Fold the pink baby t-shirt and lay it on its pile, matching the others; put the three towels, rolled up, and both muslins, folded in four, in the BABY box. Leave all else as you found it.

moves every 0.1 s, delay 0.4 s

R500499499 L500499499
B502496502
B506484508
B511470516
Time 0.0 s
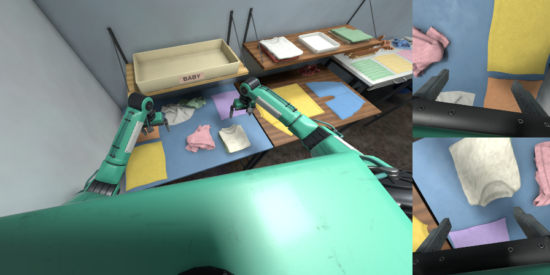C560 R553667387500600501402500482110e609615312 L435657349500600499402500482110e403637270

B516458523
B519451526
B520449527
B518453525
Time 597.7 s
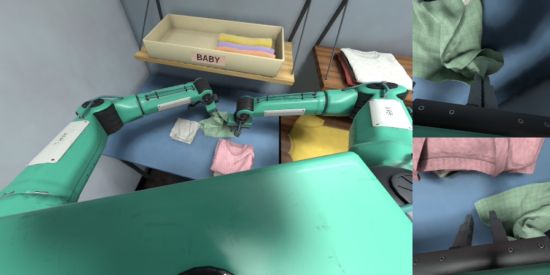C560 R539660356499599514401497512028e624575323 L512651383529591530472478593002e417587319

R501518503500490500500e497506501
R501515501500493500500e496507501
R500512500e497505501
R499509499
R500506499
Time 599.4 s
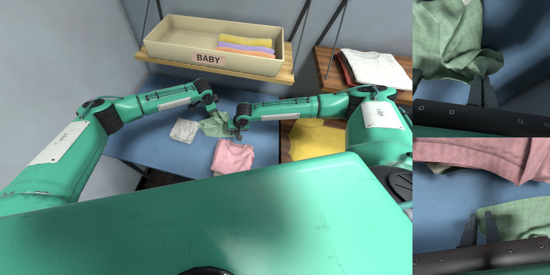C560 R540671357496599514400497498014e622578324 L512651383529591530472478593002e417587319

R501503498500500499497
hold
R501503498500501499497
hold
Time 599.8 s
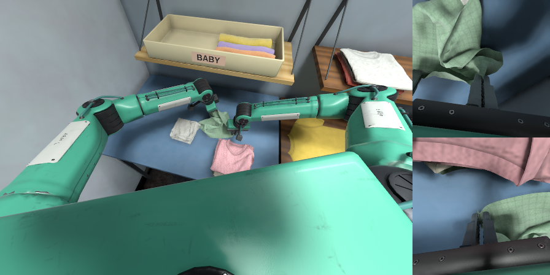C560 R540671357497599514400497498007e622578324 L512651383529591530472478593002e417587319

hold
R501503498500500500504
hold
hold
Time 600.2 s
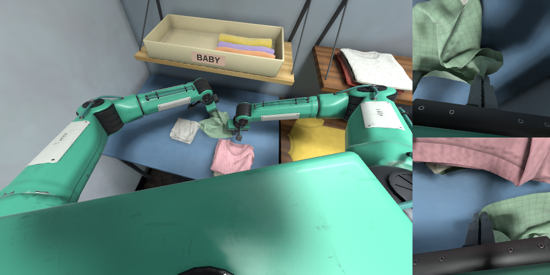C560 R540671357497599514400497498002e622578324 L512651383529591530472478593002e417587319

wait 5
R499494501501496499500 L493495501499493498500
R497485503503492498500 L485491502498486496500
R494479504504491499500 L482490502498484495500
R493479503504491499500 L482491501498484496500e487498497
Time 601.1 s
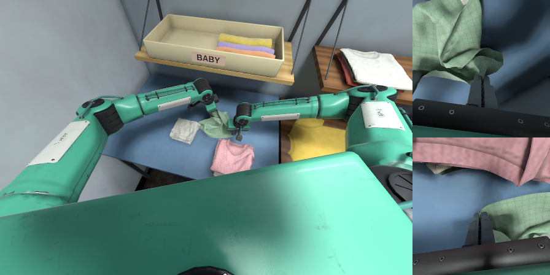C560 R540671357497599514400497498002e622578324 L512651383529591530472478593002e417587319

R494480502504490499500 L482492501497484496500
R494481502503490498500 L483492501496485496500
R493483501503490498500e496489506 L483493501496485497500
R491483501504490498500 L482494501497485497500
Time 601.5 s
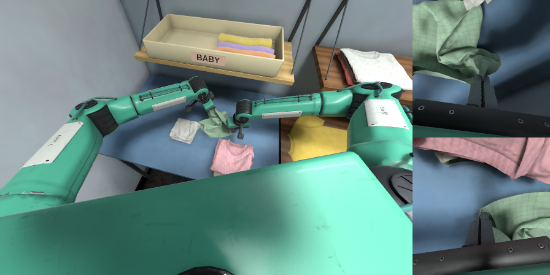C560 R538664358496598518401499487002e623576324 L506648384528590533454482587002e412587317

R491483501504490498500 L482494501497485497500
R492484501503491498500 L482494500497485497500
R492485501503491498500 L482494500498485497500
R492485500504490498500 L481494500498485497500
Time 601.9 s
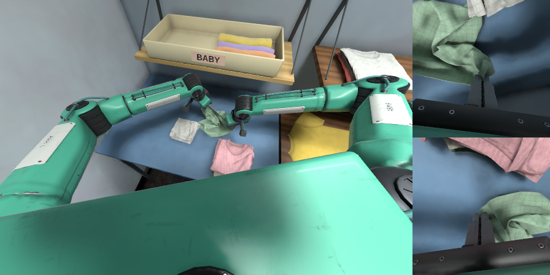C560 R535657360496597523404502472002e622572325 L499645385524591535434489574002e407586316

R491485500504490498500 L481494500498485497500
R491486500504490497500 L480494501498484497500
R492487499503490496500 L480495501499484497500e490499496
R493488499503490496500 L479496501499485498500
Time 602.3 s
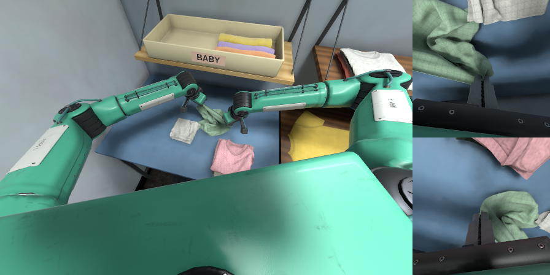C560 R532650361495596527409507459002e621569327 L492643386521591536418496558002e403587314

R493489499503490496500 L478496501499485498500
R492490498503490496500 L477496501499484498500
R492491497503490496500 L476497502500484499500
R494492497503491495500 L476498503500485499500
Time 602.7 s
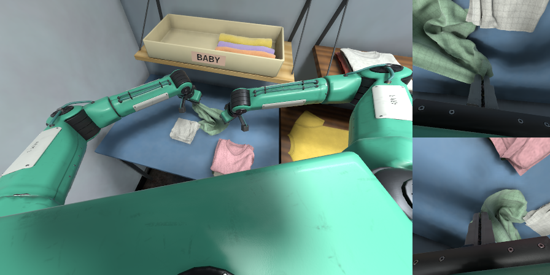C560 R528644362494594533417513446002e619566329 L485641386518591537408502538002e399588312

R499496496501495496500e493493505 L482498503500490500500
Re498495502
hold
hold
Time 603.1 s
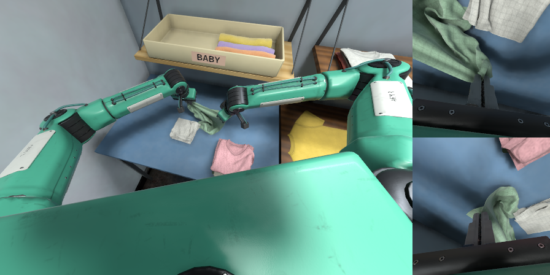C560 R523639362491592538427520434002e617564331 L478640385514591538402508518003e395589310

L491500503502498503500
R505501496
L491499504501498503509
L491499504
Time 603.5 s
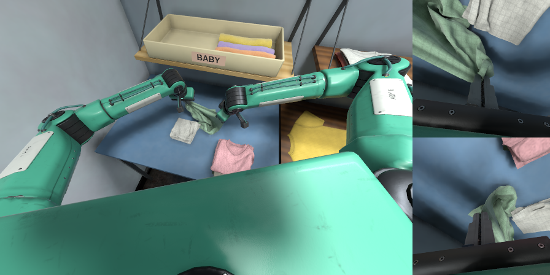C560 R521638362491592538430522432002e615562333 L476640385514592537401510513003e393589309

hold
hold
L497499501501500501509
hold
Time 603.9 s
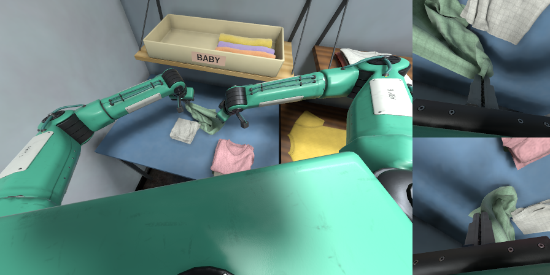C560 R522639362492592538430522432002e615562333 L475640386512592538401508512004e393589309

hold
L495499501
L493499502
L492499503
L492499503501499501509
L492499503
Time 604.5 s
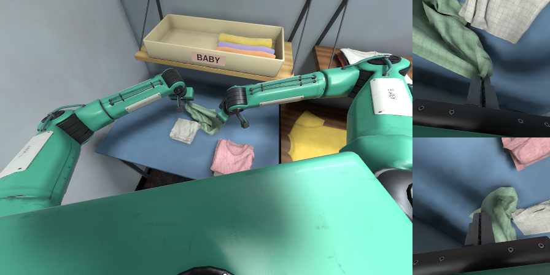C560 R522638362492592538430522432002e615562332 L475640386512592538401508512004e393589309

L495499501
L496499501
hold
hold
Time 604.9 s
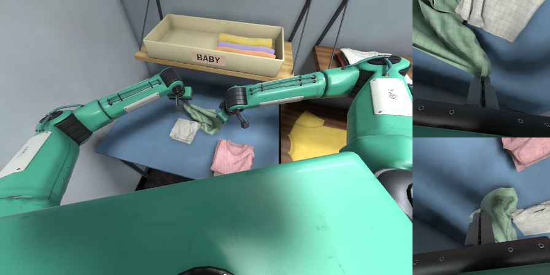C560 R523639362492592538430522432002e615562332 L473640387512591539401508512005e392589309

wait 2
L496499501501500501507
L494499502
L492499502
L492499503
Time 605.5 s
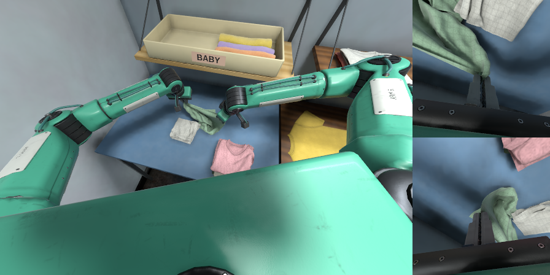C560 R522638362492592538430522432002e615562332 L472640387512591539401508512005e392589308

L491498503
L491498503
L492499503
hold
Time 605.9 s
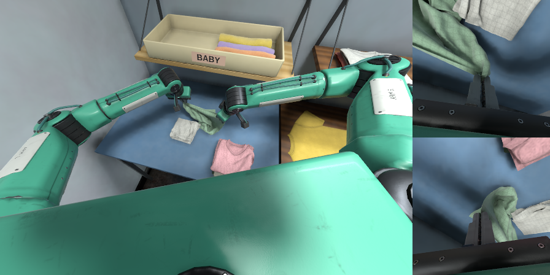C560 R522638362492592538430522432002e615562332 L471640387513591539401509512004e391589308

hold
L493500502500493500509
L494500502499487497500
L495500501499485496509e502503500
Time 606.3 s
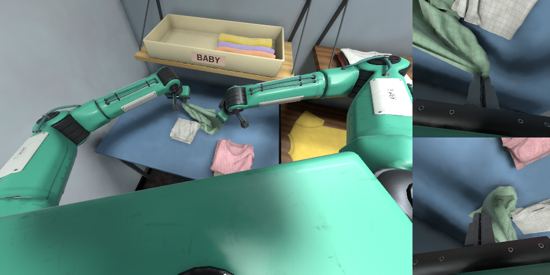C560 R522638362491592538430522432002e615562333 L471639388513591538401509512005e391589308

L499500499499486495497e502503500
L501500498499486494500
L501500498499486493500
L501500498498486494500
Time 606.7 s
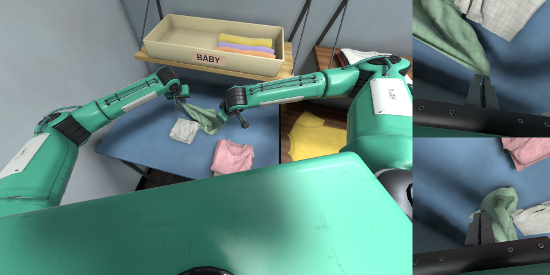C560 R523639362493592537430522432002e615562332 L469639388512592539401513500005e391590308

L501500498498486494500
L501501498499486494500
L501500498499486494500
L501499498498486494500
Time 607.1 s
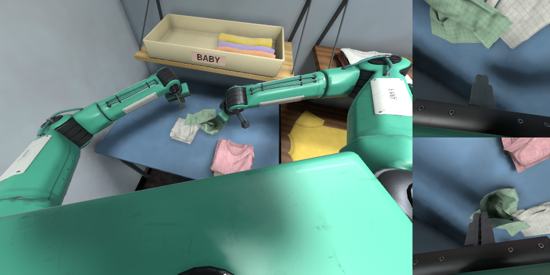C560 R523639361493593537430522432002e615562332 L470640388512591539405521478000e391592307

L501500498498485494500
L500500499499485493500
L500500499499486493500e503505499
L500500498499486494500
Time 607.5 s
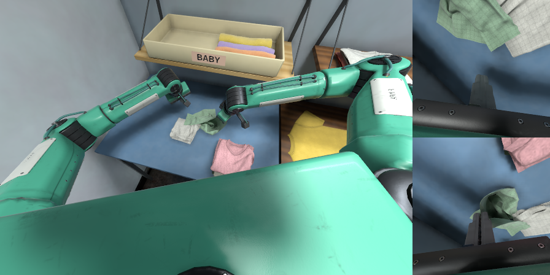C560 R523639362493593537430522432002e615562332 L470640388511591539414529458000e393595306

L500500498498486494500
L500500498498486494500
L500500499499487494500
L501500498499492497500
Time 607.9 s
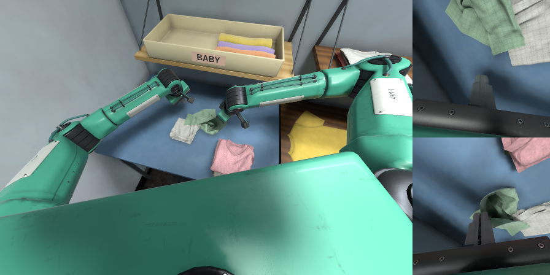C560 R523639362493593537430522432002e615562332 L470640388511591539429535439000e394598305

L500499498500497499500
hold
hold
hold
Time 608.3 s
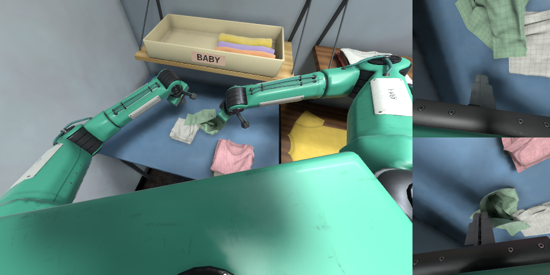C560 R523639362493593537430522432002e615562332 L471641387511591539446539425000e395601304

hold
L500499500
hold
L500499499
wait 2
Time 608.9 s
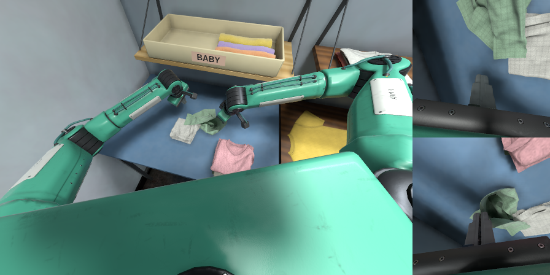C560 R523639362493593537430522432002e615562332 L471641387511591539447539425000e396602304

L500501499501507503500
L501503499501514506500
L501504499501516507500
L500505498501516507500e499492504
L500504498501516507500
L500503499501516507500
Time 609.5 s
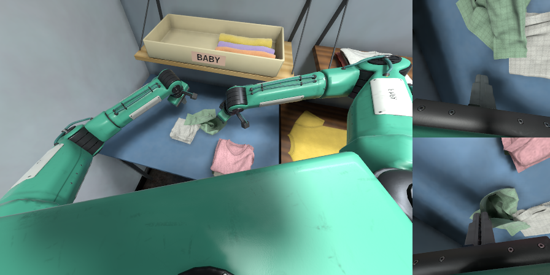C560 R523639362493593537430522432002e615562332 L471641387511591539443538427000e396601304

L501504498501515506500
L501504498502515506500
L500504499502515506500
L500504499501515507500
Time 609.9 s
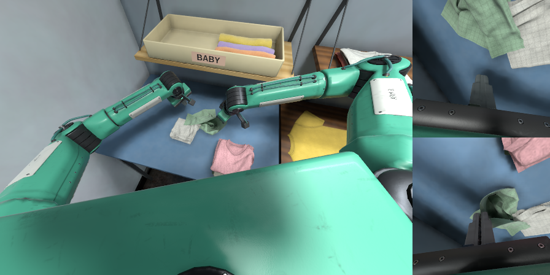C560 R523639362493593537430522432002e615562332 L471644387511592538423532444000e395598305

L500503499501515507500
L500503499501515506500
L500504499501515506500e500493504
L500504498501515506500
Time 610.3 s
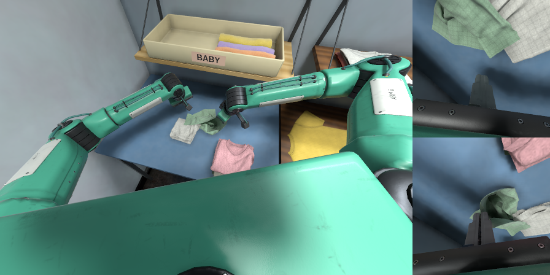C560 R523639362493593537430522432002e615562332 L472646387511592538410525465000e395597306

L501503498501515506500
L501504498501515506500
L500504499501514506500
L500504499500514506500
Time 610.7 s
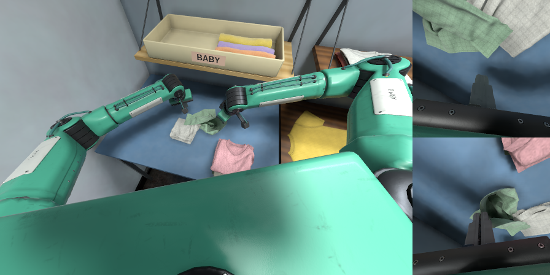C560 R523639361493593537430522432002e615562332 L472648387510592537403517484000e395594307

L500503499500514505500
L501503499501514505500
L501504498501514505500
L501503498501514505500
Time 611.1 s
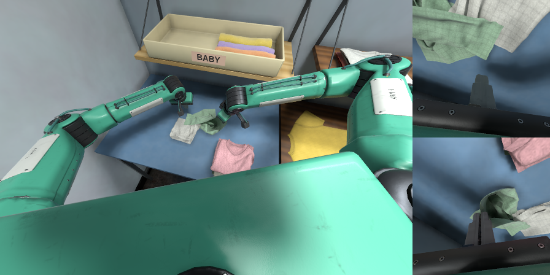C560 R523638362493593537430522432002e615562332 L472650387510593536401507510000e395592308

L500503499501514506500e502493504
L500504499501514506500
L500503499501514505500
L500504498500514505500
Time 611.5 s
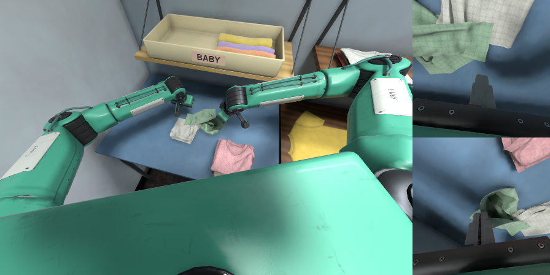C560 R523638361493593537430522432002e615562332 L473652387510593534405499531000e395591309

L500503499500514505500
L500503499501514505500
L500503499501514505500
L500503499500515506500
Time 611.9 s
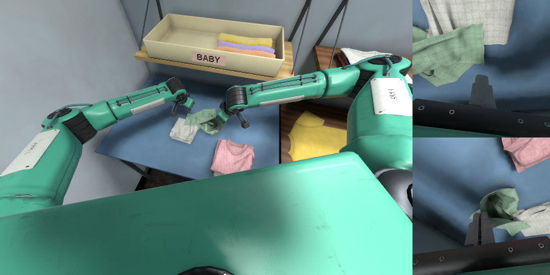C560 R523638361493593537430522432002e615562332 L473654387510594533415491551000e396588311

L500503499500516506500
L500503498501517506500
L500503498501517506500
L500503499500516505500e505494504
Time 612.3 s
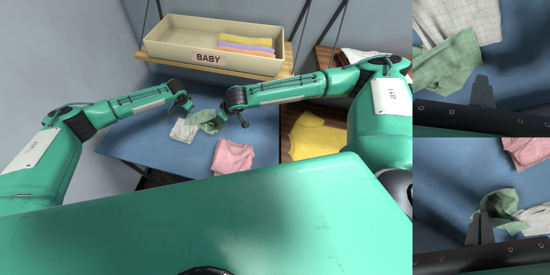C560 R523638361493593537430522432002e615562332 L473656387509594532429484568000e396587311

L501503499500516505500
L501502499501516506500
L500503498500516506500
L499502499500516505500
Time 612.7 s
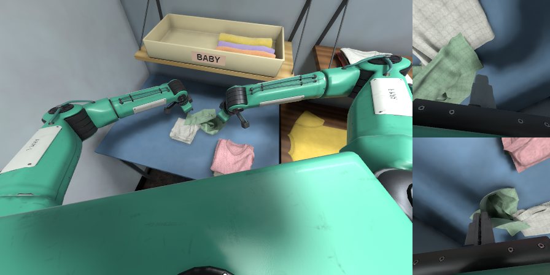C560 R523638361493593537430522432002e615562332 L474658387508595530450478584000e397586313

L499503499500516505500
L500503498500515505500
L500503498500514504500
L500503499500513503500
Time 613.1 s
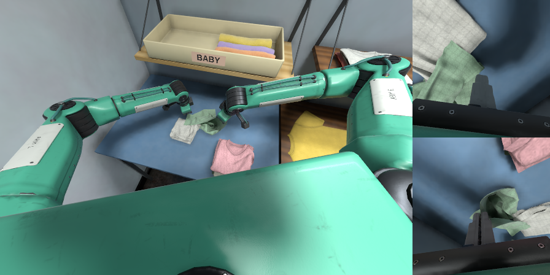C560 R523639361493593537430522432002e615562332 L474660386508596528474474593000e399584314

L500503499500512503500
L501504499500511504500
L500504499500510503500
L500503499500509502500
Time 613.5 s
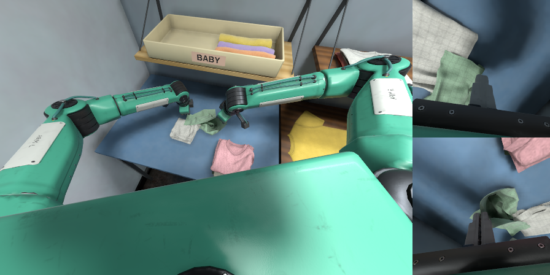C560 R523639361493593537430522432002e615562332 L474662386507596527498474596000e400583315

L499504499501507502500e503498502
L499504498501506502500
L499504499500504501500
L500505499500502501500
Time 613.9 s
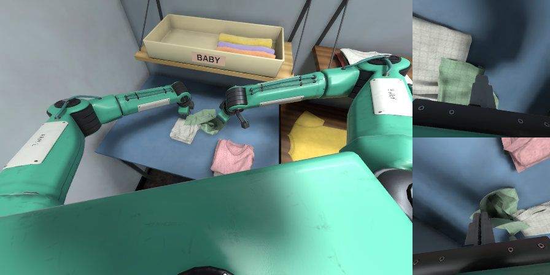C560 R523639361493593537430522432002e615562332 L474664386507597525516474595000e402583315

L500506499
L500506499
L499506499
L499507499
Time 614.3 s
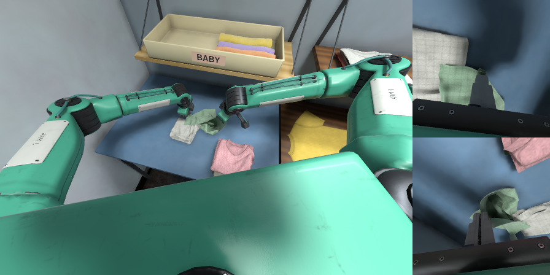C560 R523639361493593537430522432002e615562332 L474666386507597525526474593000e402582316

L500508498
L500508498
hold
L499501499
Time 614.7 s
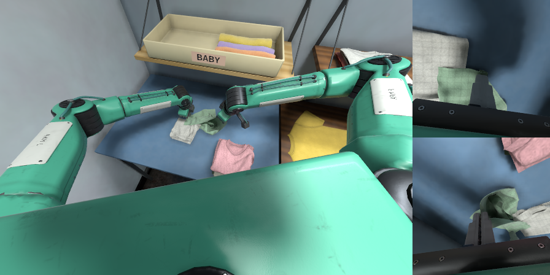C560 R523639361493593537430522432002e615562332 L474669386507597525526474593000e403584316

hold
hold
R496500502501498499500 L498501505
R493500504501497499500 L497501512501500499500
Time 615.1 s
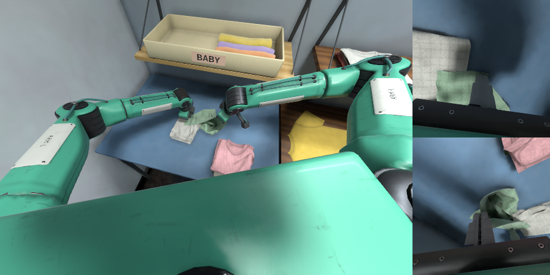C560 R523639362493593537430522432002e615562333 L474672386507597525526474593000e404586315

R491500506501497499500 L496501514502500499500
R491499506501497499500 L495501514502500500500
R491500506501497498500 L496501514502500500500
R492500506501498498500 L496501514502500499500
R492500505501498499500 L496501514502500499500
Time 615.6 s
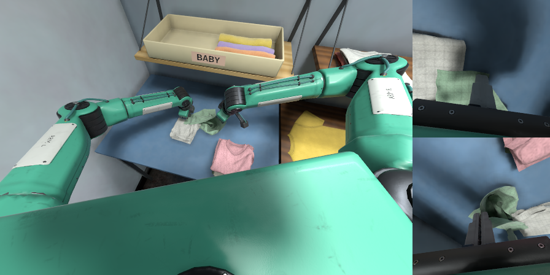C560 R521639363493592538432523431002e614562334 L474672389507596525526473593000e405586316

R491500505501497499500 L496500514502500500500
R491500506501497498500 L496500514503500500500
R492500506502497498500 L497500514
R492500505502497499500 L496500513502500499500
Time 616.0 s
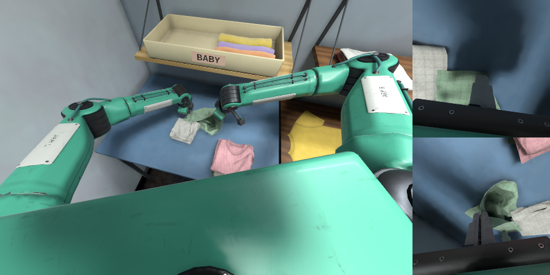C560 R518639366494592539435525429002e610562336 L473672396508596528526471592000e408587316

R492500505501497499500 L496501512
L497501507502500500500
hold
hold
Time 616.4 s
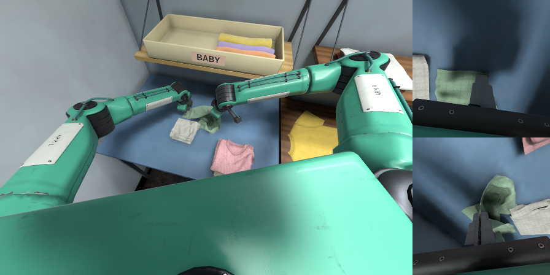C560 R514640368494591540439528426002e606562338 L472671402509595531526468591000e411587317

R499499500
hold
hold
hold
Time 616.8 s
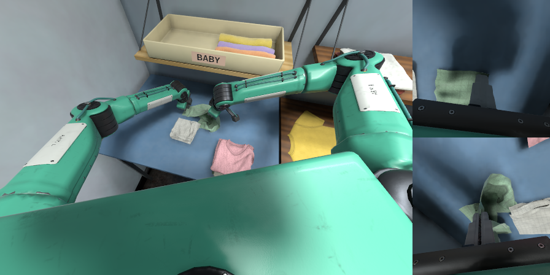C560 R512640370494591541441529425002e604562339 L471671406510594533526466590000e412588317

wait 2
L498493496e498495502
L497486492e491489502
L498488494e494493501
hold
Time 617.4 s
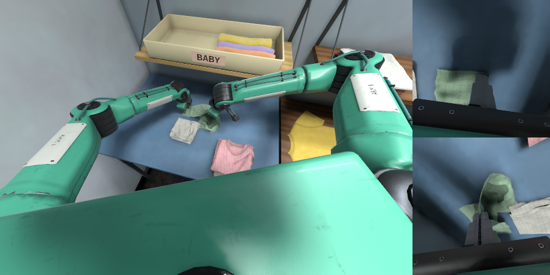C560 R512640370494591541441529425002e604562339 L471671406510594533526466590000e412588317

R500499498
hold
L499499497499500500528
L495499488493500502500
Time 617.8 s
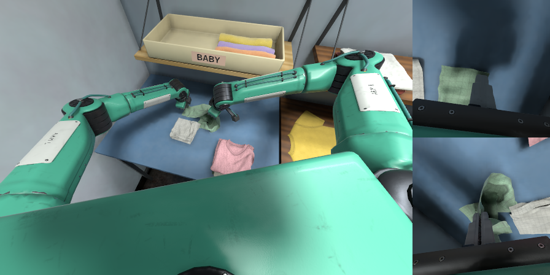C560 R512640370494591540441529425002e604562339 L470668404509594533526466590000e409584317

L491499479488500503500
L491499477487500503500
L491500479488500503500
L493501483490500503500
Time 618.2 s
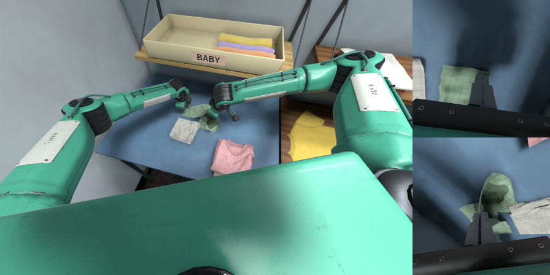C560 R512640370494591541441529425002e604562339 L470668403509595531526468591010e409584317

L495502488492500503500
L497502492494500502500
L498503495496499501500
L499504497497500501500
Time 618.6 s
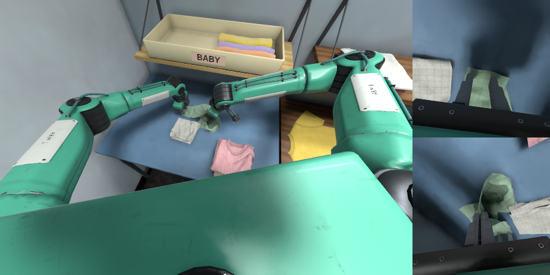C560 R512640370494591541441529425002e604562339 L466668394504599513527486595028e408583317

L499505497497500501500
L499506497
L499506498
L500503499500500500500
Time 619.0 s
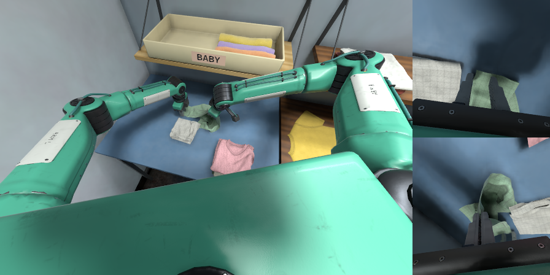C560 R512640370494591540441529425002e604562339 L465670391501600505527495596028e410584318

hold
L500501499
hold
L500501499500500500493
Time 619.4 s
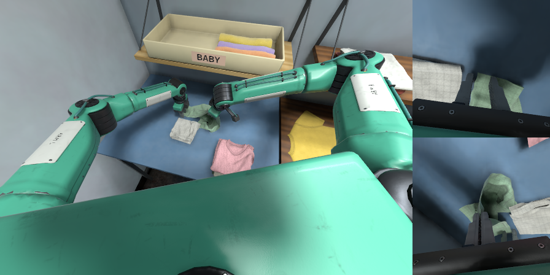C560 R512640370494591541441529425002e604562339 L465672391501600502527497596028e412586318

hold
L499501499500500500493
hold
L499501498500500500495
hold
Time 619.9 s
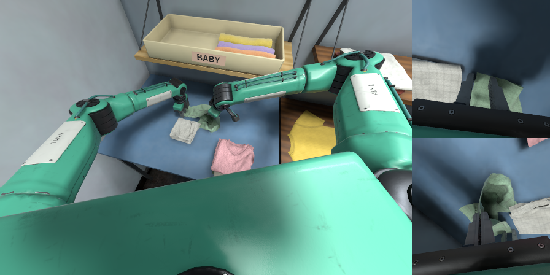C560 R512640370494591541441529425002e604562339 L465672391501600502527498596021e413586318

L499501498500500500497
hold
L499501499500500500497
hold
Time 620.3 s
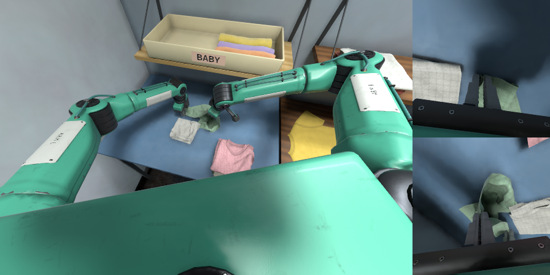C560 R512640370494591541441529425002e604562339 L465672391501600502527497596008e413586318

hold
L500501498500500500504
hold
L499502499
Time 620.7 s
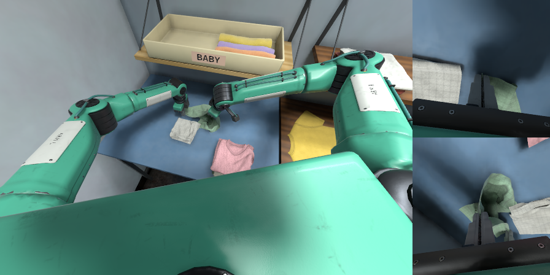C560 R512640370494591541441529425002e604562339 L465672391501600503527497596002e413586318

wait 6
R498498500500499499500 L495491499505500500500
R497498500501498499500 L490480498511500499500e470486496
R496496499501497498500 L487472498513500498500
R496495498501496498500 L488470496512500498500
R496494500501496498500 L488470497510500499500
